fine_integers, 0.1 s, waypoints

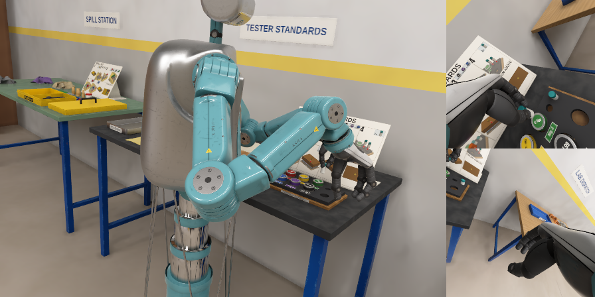R 363 -357 223, 0 0 -100, 98 20 0, 34, tips 15 23 125, 21 71 126, 4 72 125. L 495 150 118, -3 2 -100, -92 -40 2, 8, tips 15 -33 124, 21 -53 125, 4 -59 126. Base. Camera 15 -1093 548, 6 95 -30, 100 -4 8
36313,-35718,22318,19866,24298,30,3370,1498,2261,12476,2120,7108,12577,409,7156,12549,49466,14983,11820,26272,-17156,-578,778,1545,-3306,12383,2121,-5270,12477,396,-5898,12560,0,0,0

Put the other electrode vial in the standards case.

36244,-35765,22301,19917,24275,43,3397,1511,2236,12478,2117,7114,12575,413,7183,12546,51337,11900,10820,26657,-16543,-570,0,1463,-3921,12236,2105,-5109,12404,434,-5319,12331,7,26,-1
